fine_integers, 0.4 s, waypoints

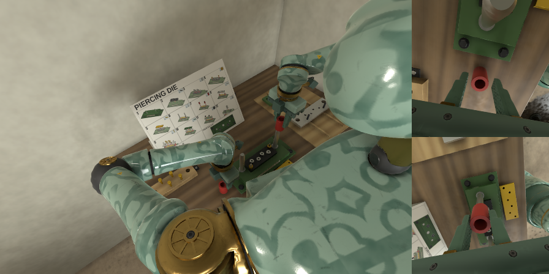R 398 -139 183, 0 0 -100, -97 -26 0, 30. L 321 114 61, 0 0 -100, -97 -26 0, 42. Base. Camera -12 215 779, 60 -12 -79, -33 -94 -12
39803,-13876,18310,-24913,19052,-21,2984,32143,11414,6095,24888,-19137,47,4165,0,0,0

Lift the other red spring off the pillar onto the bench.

41891,-18611,17003,-24914,19070,-11,2008,34969,4473,9437,24892,-19149,25,5165,-1,3,2
